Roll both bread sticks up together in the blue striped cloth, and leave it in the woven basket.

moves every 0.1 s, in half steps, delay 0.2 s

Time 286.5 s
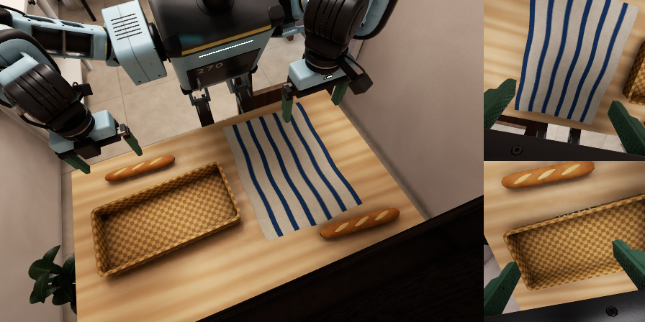C561 R414621322500600500594500534110e358570375 L528610344501600500406501465110e569576406

hold
R500496500 L500494500
R500484500e502482504 L500484502e504506490
R500468502e502466506 L498468502e504504486
R500456502498500500500e502456508 L500456500498500500500e500492488
R500448500e504452508 L500448500e494482490
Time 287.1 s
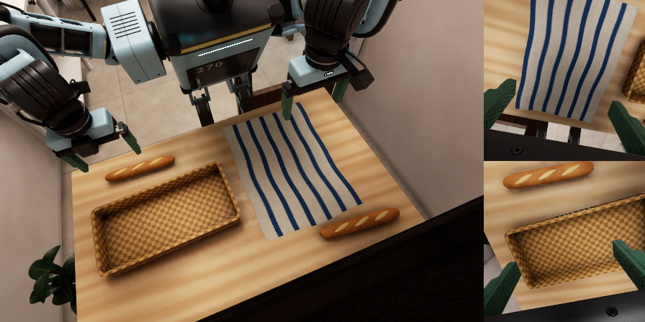C561 R414618322500600500594500534110e358568375 L528607345500600500406501465110e570576405

R500448500e506450508 L500448502e492474494
R500456500e504454506 L498456502e492470498
R500460500e502456506 L500460500e494470498
R500458500e502454506 L500458500e494468500
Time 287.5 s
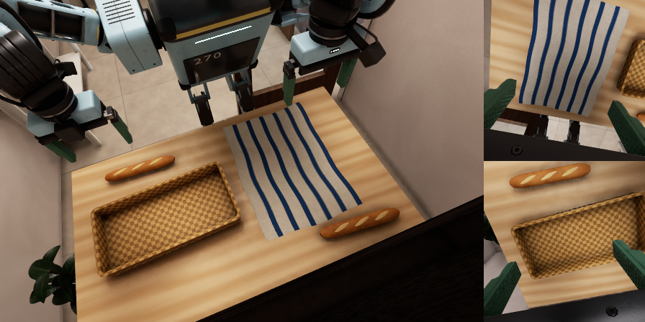C561 R414607323500600499594500534110e359558377 L528596345501600499406500465110e569573403

R500456502e502452508 L500456500498500498500e492464502
R500458502498500500500e502452508 L500458500e492464504
R500460500e502452508 L500460500500500500500e492466504
R500460498e504452506 L498460500e490464504
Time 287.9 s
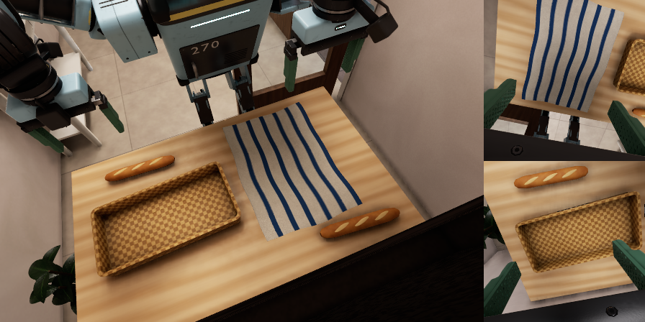C561 R414597323500600499594500534110e360548378 L528586345501600499406501465110e567565403

R500462498e506452506 L500462500e488466504
R500468498502500500500e508454504 L502470498e488470504
R500482498e508460500 L502484496502500500500e490476506
R502500498502500500500e504480496 L500500496e494494500
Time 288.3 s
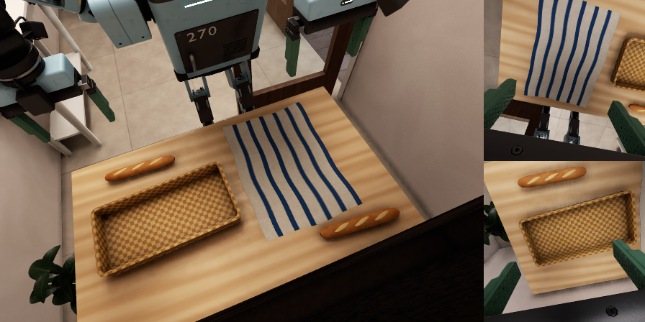C561 R414588323500600498594501534110e361537380 L528577345501600499406501465110e565557404

R500506498502500500500 L500508496
hold
R500494500 L500492500500500500500
hold
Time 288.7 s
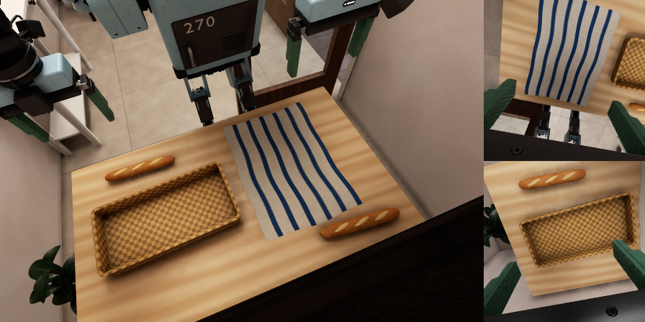C561 R414589322500600501594500534110e362532379 L528578344501600501406501465110e563556404

hold
B503504499
B510511497
B517520495
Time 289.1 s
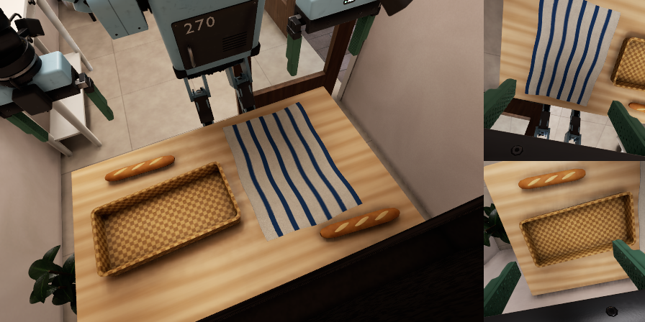C561 R414588322500600500594500534110e362532379 L528577344501600501406501465110e563555404

B521526494
B524529494
B524529494
L496498502 B523527494
